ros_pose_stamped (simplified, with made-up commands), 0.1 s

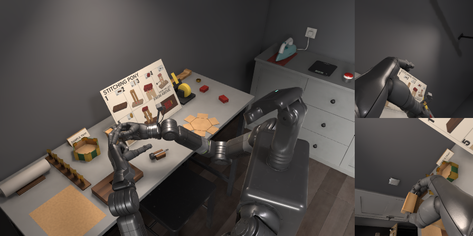R 601 -65 231, 49 86 16, 86 -43 -28, 40, tips 14 20 124, 23 74 125, 6 75 125, -10 43 56, -22 42 51. L 446 44 353, -12 -99 3, -94 11 -31, 96, tips 15 12 123, 23 -106 124, 6 -106 125, -10 -40 66, -21 -39 60. Base. Camera 56 673 1000, 28 -74 -61, -93 -36 0
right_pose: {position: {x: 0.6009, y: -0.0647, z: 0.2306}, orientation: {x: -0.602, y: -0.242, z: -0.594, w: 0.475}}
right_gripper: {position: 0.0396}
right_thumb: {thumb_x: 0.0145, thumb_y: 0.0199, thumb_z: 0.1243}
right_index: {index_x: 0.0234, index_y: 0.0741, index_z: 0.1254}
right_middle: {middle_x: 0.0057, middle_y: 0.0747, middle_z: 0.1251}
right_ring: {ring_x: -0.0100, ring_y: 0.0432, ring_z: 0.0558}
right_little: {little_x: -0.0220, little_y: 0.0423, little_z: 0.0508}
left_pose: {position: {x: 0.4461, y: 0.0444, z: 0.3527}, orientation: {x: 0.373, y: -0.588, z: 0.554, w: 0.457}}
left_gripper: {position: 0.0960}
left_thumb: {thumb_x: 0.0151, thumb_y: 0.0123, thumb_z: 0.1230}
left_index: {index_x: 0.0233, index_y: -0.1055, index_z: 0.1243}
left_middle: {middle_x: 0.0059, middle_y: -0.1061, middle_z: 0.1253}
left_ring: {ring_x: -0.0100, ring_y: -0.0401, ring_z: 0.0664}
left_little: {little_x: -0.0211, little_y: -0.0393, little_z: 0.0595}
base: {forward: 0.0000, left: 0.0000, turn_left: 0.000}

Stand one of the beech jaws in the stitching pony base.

right_pose: {position: {x: 0.6063, y: -0.0166, z: 0.2309}, orientation: {x: -0.545, y: -0.272, z: -0.614, w: 0.502}}
right_gripper: {position: 0.0246}
right_thumb: {thumb_x: 0.0191, thumb_y: 0.0580, thumb_z: 0.1103}
right_index: {index_x: 0.0215, index_y: 0.0531, index_z: 0.1202}
right_middle: {middle_x: 0.0052, middle_y: 0.0546, middle_z: 0.1179}
right_ring: {ring_x: -0.0101, ring_y: 0.0434, ring_z: 0.0557}
right_little: {little_x: -0.0216, little_y: 0.0423, little_z: 0.0507}
left_pose: {position: {x: 0.4462, y: 0.0451, z: 0.3531}, orientation: {x: 0.372, y: -0.588, z: 0.554, w: 0.457}}
left_thumb: {thumb_x: 0.0150, thumb_y: 0.0119, thumb_z: 0.1231}
left_index: {index_x: 0.0231, index_y: -0.1056, index_z: 0.1243}
left_ring: {ring_x: -0.0101, ring_y: -0.0403, ring_z: 0.0664}
left_little: {little_x: -0.0216, little_y: -0.0392, little_z: 0.0594}
base: {forward: -0.0001, left: 0.0002, turn_left: 0.000}
